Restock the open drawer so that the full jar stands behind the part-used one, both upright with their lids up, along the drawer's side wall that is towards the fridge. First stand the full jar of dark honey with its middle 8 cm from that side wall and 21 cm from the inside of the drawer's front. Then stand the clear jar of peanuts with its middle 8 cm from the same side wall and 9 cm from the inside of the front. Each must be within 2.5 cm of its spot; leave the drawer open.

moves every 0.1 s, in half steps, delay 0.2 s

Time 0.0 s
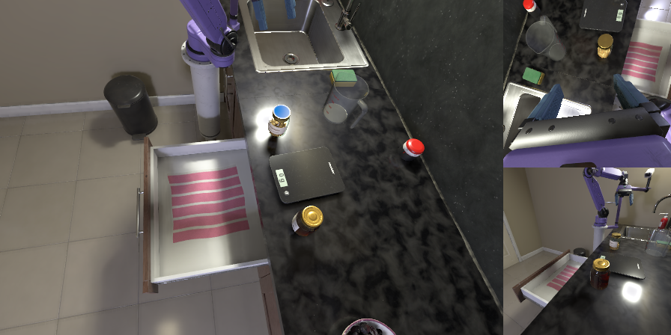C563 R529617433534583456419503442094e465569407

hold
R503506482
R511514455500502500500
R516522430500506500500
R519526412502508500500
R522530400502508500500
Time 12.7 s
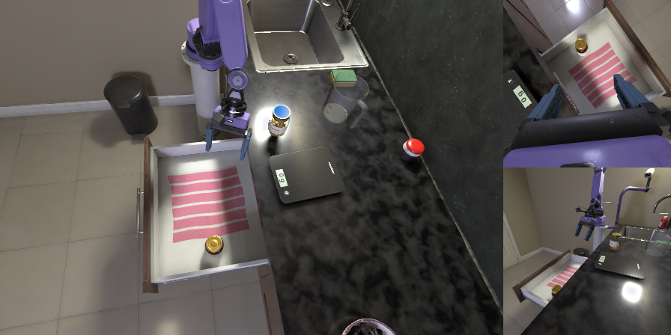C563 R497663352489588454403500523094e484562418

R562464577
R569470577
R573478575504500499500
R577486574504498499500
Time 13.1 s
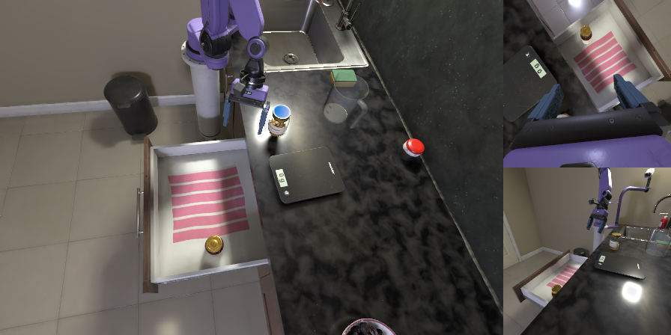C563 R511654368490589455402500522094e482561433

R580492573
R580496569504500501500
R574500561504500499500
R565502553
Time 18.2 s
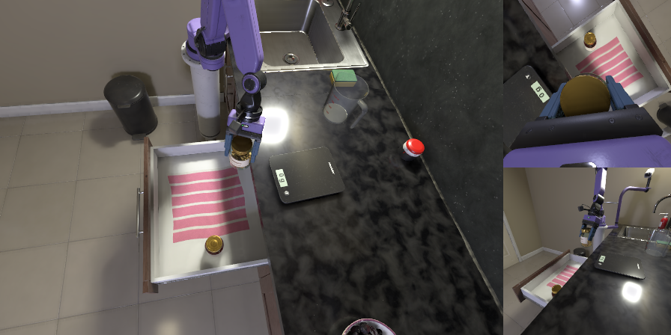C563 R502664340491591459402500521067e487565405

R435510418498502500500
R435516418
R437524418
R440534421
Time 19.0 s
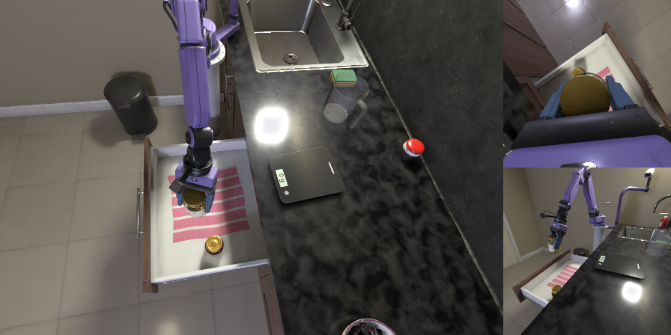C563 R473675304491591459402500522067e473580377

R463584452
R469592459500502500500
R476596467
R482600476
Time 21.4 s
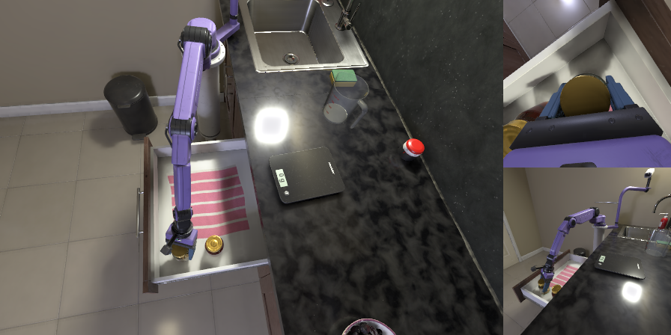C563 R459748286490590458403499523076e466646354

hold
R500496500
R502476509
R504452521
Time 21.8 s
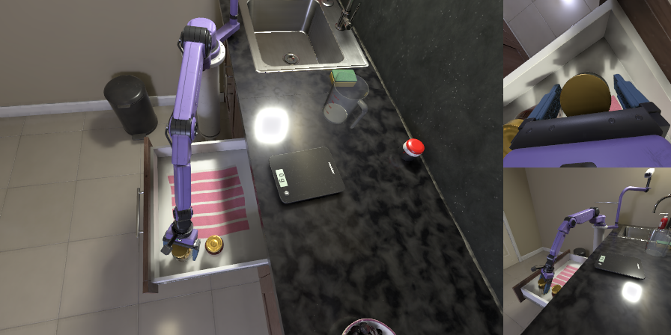C563 R459748287490590459403499523094e466645354

R508426530
R509410536
R508402532
R505400525
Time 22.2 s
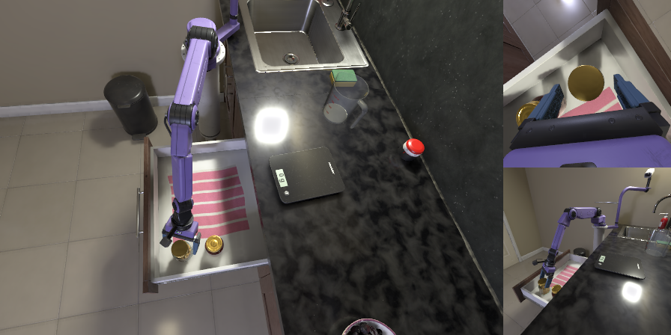C563 R460733293490590458403500523094e469626355

R503398517
R502398511
R500408508
R501422506
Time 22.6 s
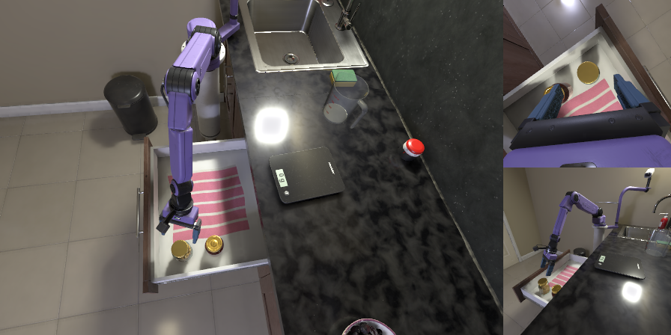C563 R461710296490590458403500523094e470604360

R501440504
R501460504
R500480502
hold
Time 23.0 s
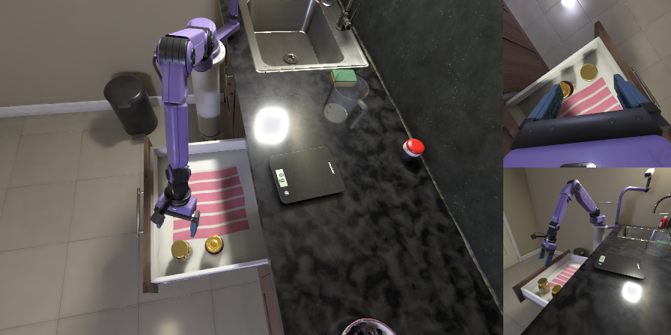C563 R461697298490590459403499523094e468594365

hold
hold
hold
hold
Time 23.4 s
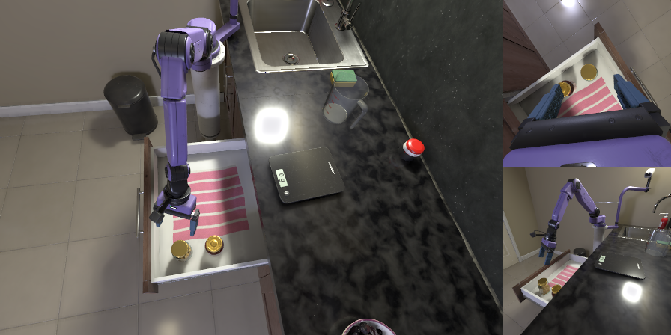C563 R461696298490590459403499523094e468593366

hold
hold
hold
hold
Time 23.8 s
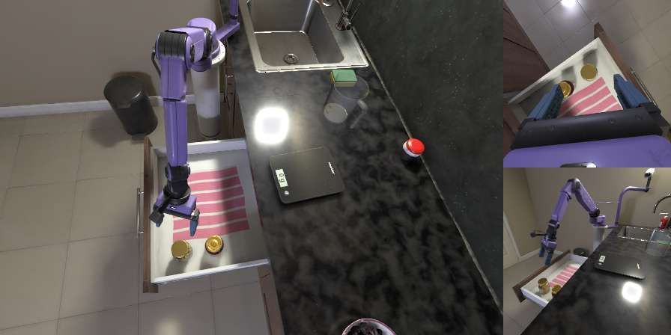C563 R461696298490590459403499523094e468593366

hold
hold
hold
hold
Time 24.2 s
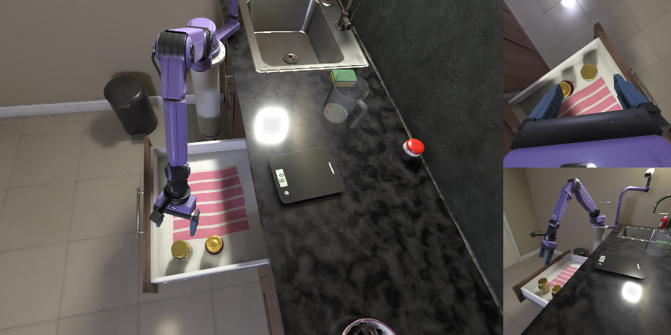C563 R461696298490590459403499523094e468593366

done
